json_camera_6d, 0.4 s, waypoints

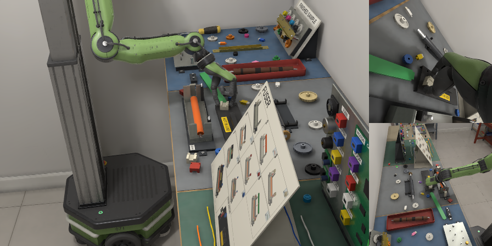R 134 -70 1615, 0 98 19, 99 3 -16, 15, tips 15 26 125, 15 69 126, 6 43 74, -10 40 66. Base. Camera 843, -6 -84 -53
{"arm": {"position": [0.134, -0.070, 1.615], "rotation": [0.165, -0.191, 0.968, 0.986, 0.032, -0.162], "gripper": 0.015, "thumb": [0.015, 0.026, 0.125], "index": [0.015, 0.069, 0.126], "middle": [0.006, 0.043, 0.074], "ring": [-0.010, 0.040, 0.066]}, "base": [0.000, 0.000, 0.000]}

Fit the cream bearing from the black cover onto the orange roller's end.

{"arm": {"position": [0.134, -0.070, 1.615], "rotation": [0.166, -0.190, 0.968, 0.986, 0.031, -0.163], "gripper": 0.000, "thumb": [0.016, 0.041, 0.121], "index": [0.017, 0.052, 0.121], "middle": [0.006, 0.043, 0.071], "ring": [-0.010, 0.040, 0.063]}, "base": [0.000, 0.000, 0.000]}
